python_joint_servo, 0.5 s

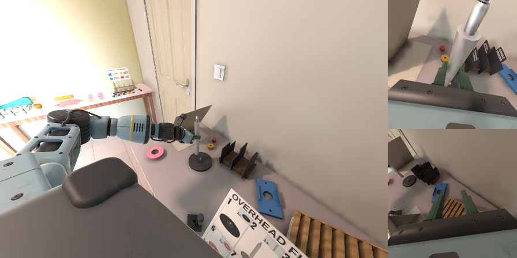R joints 33 54 -4 123 -110 67 -1, 492 -295 323, 68 48 -56, 58 -82 0, 42. L joints 92 71 -102 104 -149 22 59, 577 370 208, 82 -22 -54, -26 -97 0, 25. Torso joints 500. Base. Head 36 35. Camera 109 52 654, 66 48 -58, 58 -81 0
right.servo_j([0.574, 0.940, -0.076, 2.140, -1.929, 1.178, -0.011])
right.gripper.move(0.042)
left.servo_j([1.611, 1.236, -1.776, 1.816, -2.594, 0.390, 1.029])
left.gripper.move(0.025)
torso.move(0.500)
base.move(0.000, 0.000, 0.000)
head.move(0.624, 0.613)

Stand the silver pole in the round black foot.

right.servo_j([0.573, 0.940, -0.075, 2.140, -1.929, 1.177, -0.011])
left.servo_j([1.492, 1.157, -1.701, 1.782, -2.724, 0.422, 1.140])
left.gripper.move(0.000)
